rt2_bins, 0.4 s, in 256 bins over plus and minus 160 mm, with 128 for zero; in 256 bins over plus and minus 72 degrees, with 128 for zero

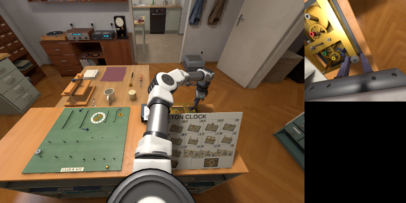R 813 -325 76, 0 1 -100, 97 -24 0, 31. Base. Camera 251 -2 662, 70 -2 -71, -3 -100 0

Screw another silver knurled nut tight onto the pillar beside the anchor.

0 128 128 128 128 128 175 182 128 128 128
